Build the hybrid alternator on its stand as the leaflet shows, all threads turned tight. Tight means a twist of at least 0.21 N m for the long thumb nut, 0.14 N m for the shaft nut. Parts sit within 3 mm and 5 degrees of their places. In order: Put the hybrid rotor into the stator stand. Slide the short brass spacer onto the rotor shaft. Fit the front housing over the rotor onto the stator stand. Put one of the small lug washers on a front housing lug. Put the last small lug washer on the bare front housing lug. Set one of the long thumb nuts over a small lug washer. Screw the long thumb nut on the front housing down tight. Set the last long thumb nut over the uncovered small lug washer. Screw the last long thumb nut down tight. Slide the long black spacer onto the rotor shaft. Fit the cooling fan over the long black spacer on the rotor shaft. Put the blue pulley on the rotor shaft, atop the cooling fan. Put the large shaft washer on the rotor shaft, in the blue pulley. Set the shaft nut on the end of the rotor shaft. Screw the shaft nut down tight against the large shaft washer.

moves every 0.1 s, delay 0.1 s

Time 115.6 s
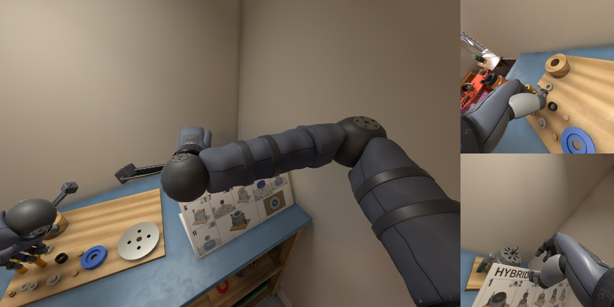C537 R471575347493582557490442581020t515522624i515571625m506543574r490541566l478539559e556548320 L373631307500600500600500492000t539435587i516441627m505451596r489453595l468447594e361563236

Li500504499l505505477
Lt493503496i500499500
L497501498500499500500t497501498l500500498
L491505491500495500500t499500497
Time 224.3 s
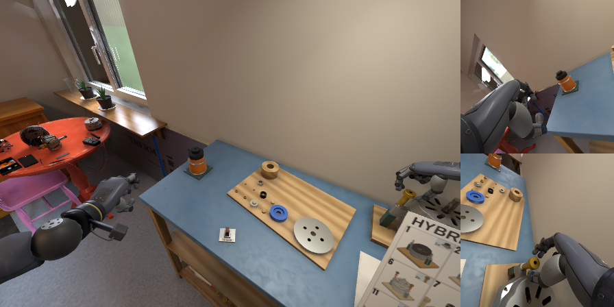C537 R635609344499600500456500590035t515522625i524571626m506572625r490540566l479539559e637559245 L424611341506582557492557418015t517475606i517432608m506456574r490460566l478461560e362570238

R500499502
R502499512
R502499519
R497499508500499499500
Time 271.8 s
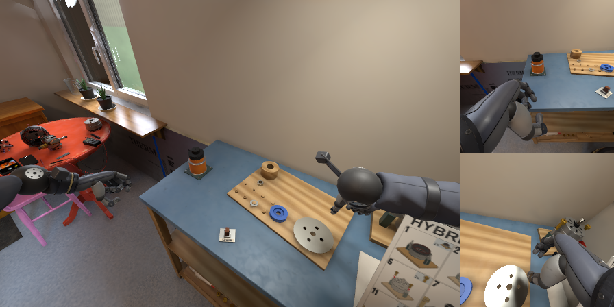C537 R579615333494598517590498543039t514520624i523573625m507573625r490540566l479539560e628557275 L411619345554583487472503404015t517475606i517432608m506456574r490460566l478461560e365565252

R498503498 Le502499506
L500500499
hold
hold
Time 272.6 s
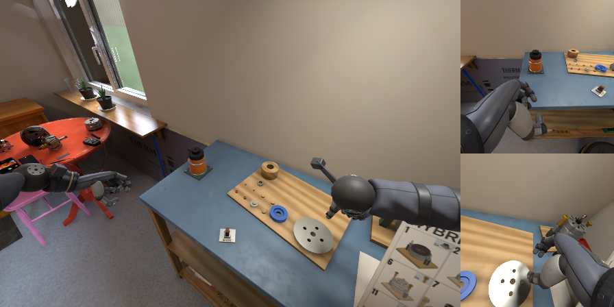C537 R577618332494598517590498543039t514520624i523573625m507573625r490540566l479539560e627557277 L410620345556581482469500405015t517475606i517432608m506456574r490460566l478461560e366565254

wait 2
Rt501498500i500503501m500498499
Rt500489501i498513502m499485490
Rt500478501i495524501m498475474
Rt500474499i494526498m499473459
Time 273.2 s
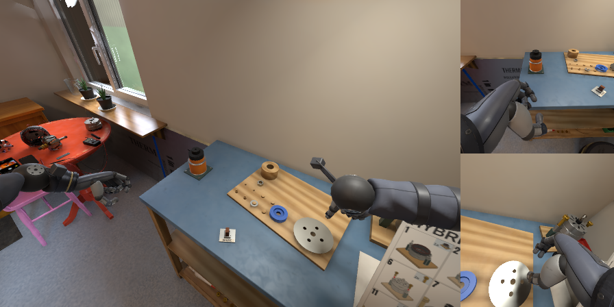C537 R577618332494598517590498543041t515517625i523577626m506569623r490540566l479539560e627557277 L410620345556581482469500405015t517475606i517432608m506456574r490460566l478461560e366565254

Rt501478498i495519497m499485462
Ri495511497m500495479
Ri497504498m501500490
Rm501500496
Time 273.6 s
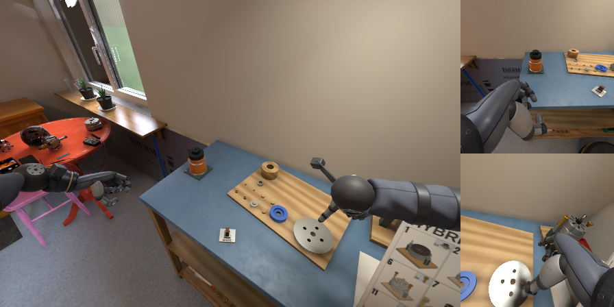C537 R577618332494598517590498543070t515490624i517604624m505544579r490540566l479539560e627557277 L410620345556581482469500405015t517475606i517432608m506456574r490460566l478461560e366565254

hold
Lt500501503i499497504
Rm500500499 Lt500509512i497488513
Lt501522517i497474516
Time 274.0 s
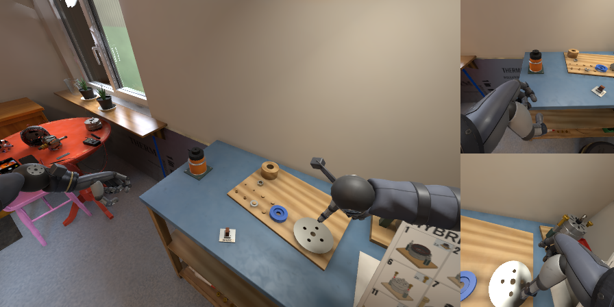C537 R576618332494598517590498543069t516488623i516601625m506544575r490540566l479539560e627557277 L410620345556581482469500405016t517475607i517431609m506456574r490460566l478461560e366565254

Lt501531514i499471511
Lt500528506i501476503
Lt498516500
Lt497508499
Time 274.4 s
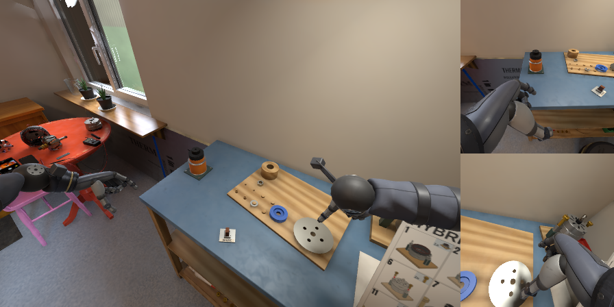C537 R577618332494598517590498543069t516488623i516601625m506544574r490540566l479539560e627557277 L410620345556581482469500405062t518505625i515399625m506456574r490460566l478461560e366565254

Li500499500
hold
R500499501
R499499501 B500500499
L501500500 B500500498
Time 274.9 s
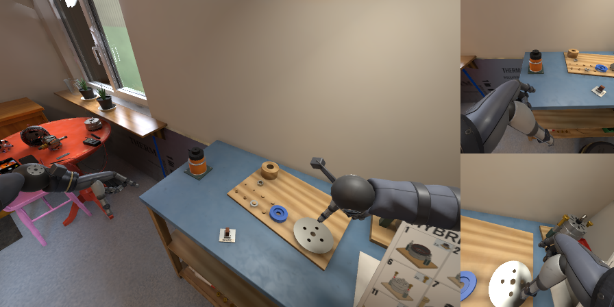C537 R577618332494598517590498543069t516488623i516601625m506544574r490540566l479539560e627557277 L410620345556581482469500405072t515512623i515395624m506456574r490460566l478461560e366565254

R499500500 L502500501 B500500497
R499501501501499500500 L503500501 B500500496
R498501502 L503499502500501500500 B500500494
R497500501 L503499502 B500500493
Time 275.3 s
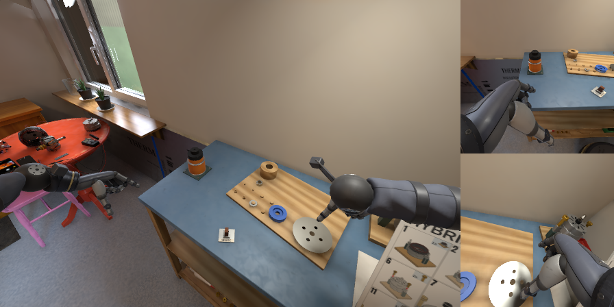C537 R576618333494598518590498544069t516488623i516601625m506544574r490540566l479539560e627557278 L410620345556581482469500405071t515512623i515395624m506456574r490460566l478461560e366566255

R496499502500499500500 L502500502 B500500493
R495500503 L501500501 B500500492
R494500504500499500500 L501500500 B500500491
R494500504500498500500 L502500501 B500500490
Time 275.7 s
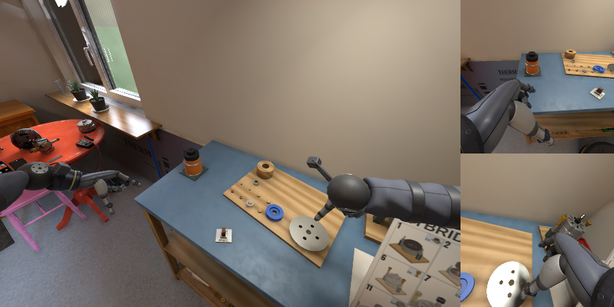C537 R574618334493598518589498545069t516488623i516601625m506544574r490540566l479539560e626557279 L411620346556581481468500405071t515512623i515395624m506456574r490460566l478461560e366566256

R493500505500498500500 L502500501500501500500 B500500490
R492500505500498500500 L501500501 B500500489
R491500505500498500500 L501500501 B500500488
R491500505500498500500 L502500501 B500500487
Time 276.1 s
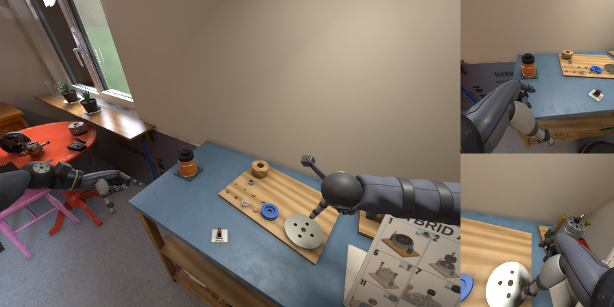C537 R571618336493598518588498548069t516488623i516601625m506544574r490540566l479539560e624557283 L412620346556581481468500405071t515512623i515395624m506456574r490460566l478461560e367566257

R490500506500498500500 L503500501 B500500486
R490500506500497500500 L502500501500501500500 B500500485
R489500506500497500500 L502500501 B500500485
R487499507500497500500e492496511 L502499501e500500500 B500500484
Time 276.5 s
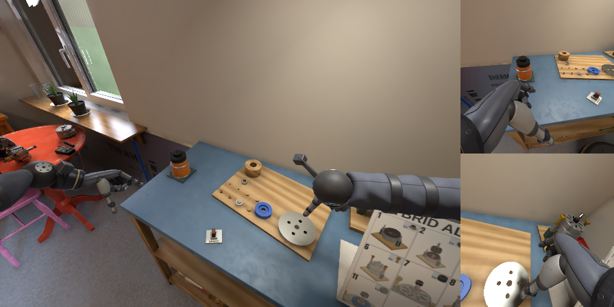C537 R566618338493598517586498551069t516488623i516601625m506544574r490540566l479539560e621558287 L413620347556581481467500406071t515512623i515395624m506456574r490460566l478461560e367566257

R486499507500497500500e490495510 L501499501e501499503 B500500483
R486499507500497500500 L501500501 B500500482
R486500507500497501500 L502500501 B500500482
R485501507500496501500 B500500482
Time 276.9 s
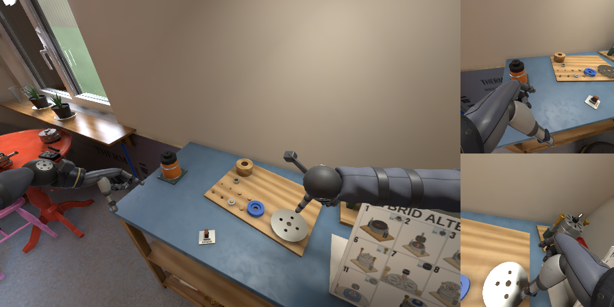C537 R560617341492598517584498555069t516488623i516601625m506544574r490540566l479539560e617556292 L413620348556581481467500406071t515512623i515395624m506456574r490460566l478461560e367565258

R484500507500496500500 L501500501 B500500481
R483500507500496500500 L501500501500501500500 B500500480
R483500507500496500500 L502500501 B500500479
R483500507500496500500 B500500479
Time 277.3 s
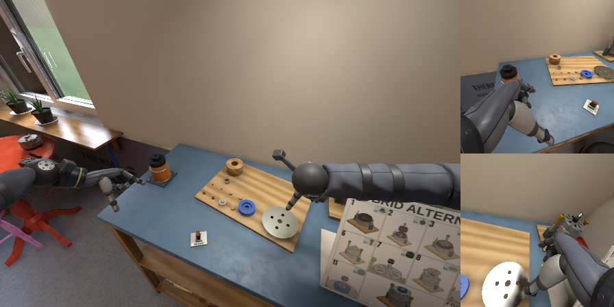C537 R553617344490598516580498560069t516488623i516601625m506544574r490540566l479539560e612556297 L414620348555581480466500406071t515512623i515395624m506456574r490460566l478461560e368565259

R482499507500496500500 L502499500 B500500478
R481499507500496500500 B500500478
R480500507500496500500e486498512 L501500501 B500500478
R479501507500496500500e486496512 B500500477
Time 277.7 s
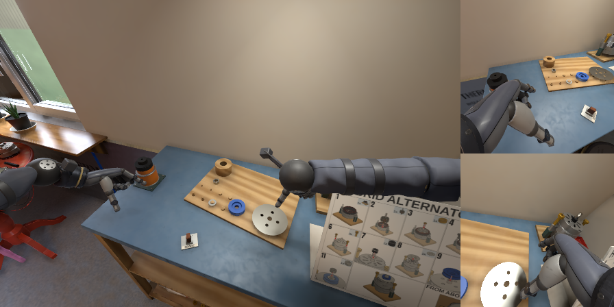C537 R545617347490598515576498564069t516488623i516601625m506544574r490540566l479539560e606556302 L415620348555581480466500406071t515512623i515395624m506456574r490460566l478461560e368565259

R479500506500495500500 B500500477
R479499506500495500500 L501500500 B500500477
R479500506501495500500 B500500476
R478500505501496500500 L502500500500501500500 B500500476
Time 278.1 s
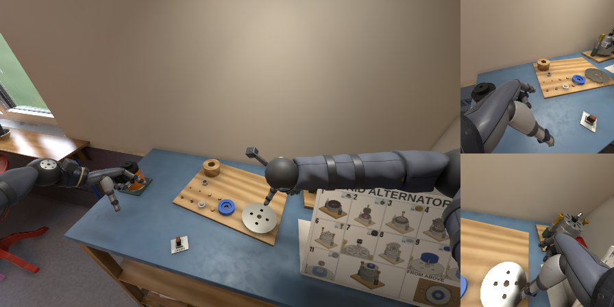C537 R535617350489598514572498570069t516488623i516601625m506544574r490540566l479539560e600556307 L415620348555581480466500406071t515512623i515395624m506456574r490460566l478461560e368565259

R478500505500496501500 B500500476
R477500505500495501500 B500500476
R477500504500495500500e483498509 L500499501 B500500475
R477500504500495500500e482497509 B500500475
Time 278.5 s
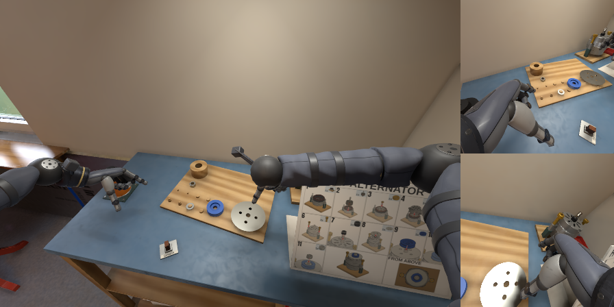C537 R525617352487598514567498574069t516488623i516601625m506544574r490540566l479539560e592557311 L415620349555581479465500406071t515512623i515395624m506456574r490460566l478461560e368566260

R477499504500495500500e483499508 B500500475
R476500503500495500500e481500508 B500500476
R476500502500495500500 B500500476
R476499502500495500500 B500500475
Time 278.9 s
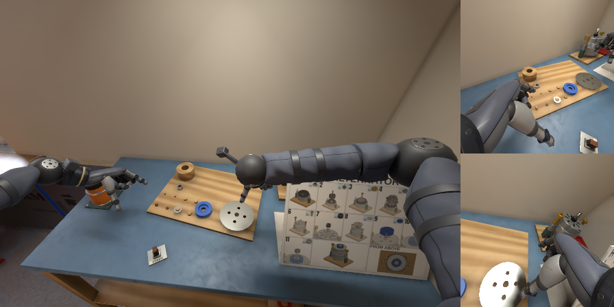C537 R515618354487598513561498579069t516488623i516601625m506544574r490540566l479539560e584556315 L415620349555581479465500406071t515512623i515395624m506456574r490460566l478461560e368566260

R476500502500495500500 B500500475
R477500501500495501500 B500500475
R477500501500495501500 B500500476
R477500501501495500500e480499505 L500500499 B500500476
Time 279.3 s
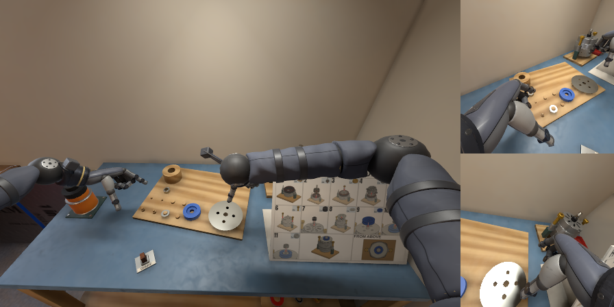C537 R504617354485598511554499584069t516488623i516601625m506544574r490540566l479539560e576557318 L415620349555581479465500406071t515512623i515395624m506456574r490460566l478461560e368566260

R476499500501495500500e482498504 B500500476
R476499499500495500500e481500504 B500500476
R477500499500495500500e483501503 B500500477
R477500499500495500500e481500503 L499499500 B500500478
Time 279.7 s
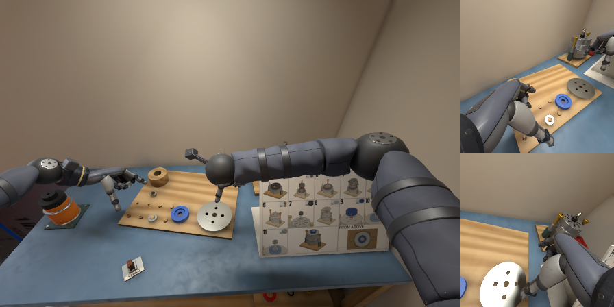C537 R493617354485598510548498588069t516488623i516601625m506544574r490540566l479539560e568557320 L415620349555581479465500406071t515512623i515395624m506456574r490460566l478461560e368566260

R478500498500495500500e484501502 L499501499 B500500478
R478499497500496501500e484501502 B500500478
R478500497500496500500e484500501 B500500478
R479500497500495500500e483500501 L500499499500499500500 B500500478
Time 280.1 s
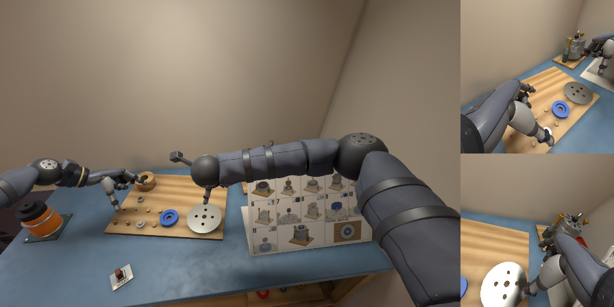C537 R483618353484598509542498591069t516488623i516601625m506544574r490540566l479539560e560557320 L415620348555581479465500406071t515512623i515395624m506456574r490460566l478461560e368566260

R480500497500495500500e485502501 B500500479
R480499497500496501500e485500500 L499499499 B500500480
R480500496500496500500 L498500499 B500500481
R480500496501496500500 L498500499 B500500481
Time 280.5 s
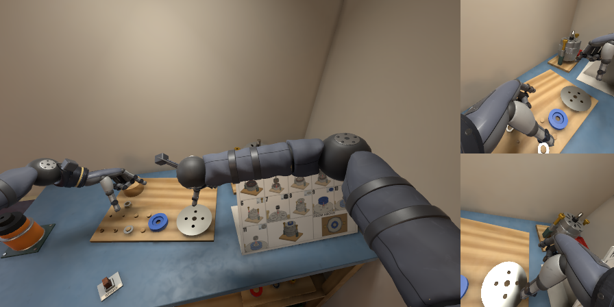C537 R474617352483598508535499594069t516488623i516601625m506544574r490540566l479539560e553557321 L415620348555581480466500406071t515512623i515395624m506456574r490460566l478461560e368565259

R481500496500496500500 L499500499 B500500482
R482499496500496500500 L500500499 B500500482
R483499496500496500500 L499500499 B500500483
R484500496500497501500 L499500499 B500500484
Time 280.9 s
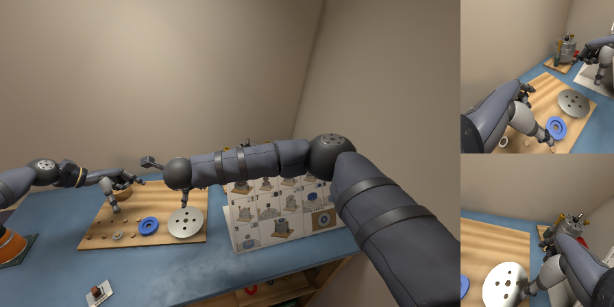C537 R465617350483598507529498596069t516488623i516601625m506544574r490540566l479539560e546558320 L414620348555581480466500406071t515512623i515395624m506456574r490460566l478461560e368565259

R484501495500497501500 L498500499500499500500 B500500484
R485500495500497500500 B500500485
R486500495500497500500e488496499 L499500499 B500500486
R486500495500497500500e489496498 L498500498 B500500487
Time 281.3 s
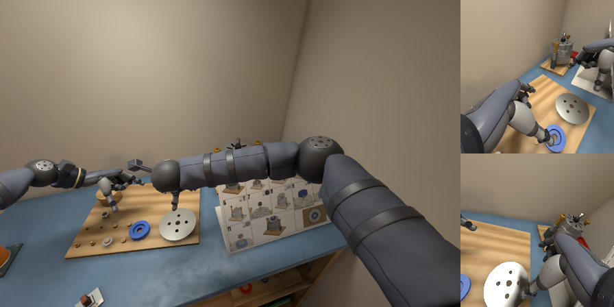C537 R458617348482598506524498597069t516488623i516601625m506544574r490540566l479539560e541559319 L413620348556581480467500406071t515512623i515395624m506456574r490460566l478461560e367565258

R487499496500497500500 B500500487
R488499496500497500500 L499499499 B500500488
R489500496500497500500 L499499499500499500500 B500500489
R490500496500498500500 L498500498 B500500491
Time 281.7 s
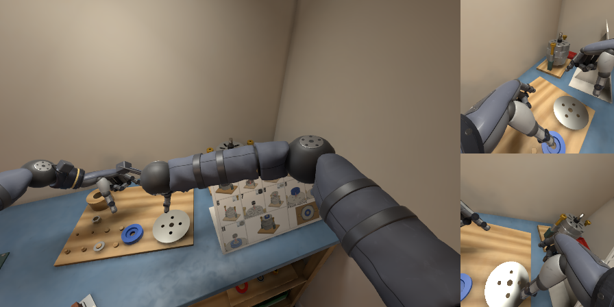C537 R452617346482598505520498598069t516488623i516601625m506544574r490540566l479539560e536558319 L413620347556581480467500406071t515512623i515395624m506456574r490460566l478461560e367565257

R490500495500498500500 L498500498 B500500491
R490500496500498500500 L498500499 B500500492
R492500497500498500500 L498500499 B500500493
R493500497 L498500499500499500500 B500500494
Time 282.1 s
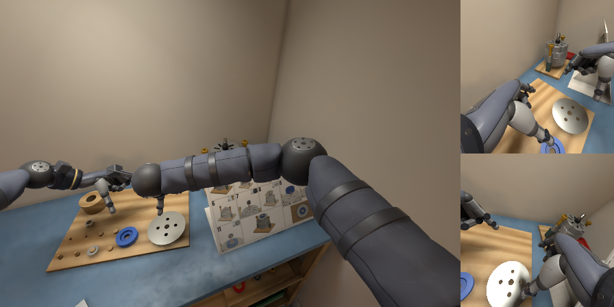C537 R447617344482598505516498599069t516488623i516601625m506544574r490540566l479539560e532558318 L412620346556581481468500405071t515512623i515395624m506456574r490460566l478461560e367565257

R494500497501499501500 B500500494
R495500498501499501500 L499499498 B500500495
R496500498500498500500 L498499498 B500500497
R496499498 L498500498 B500500498
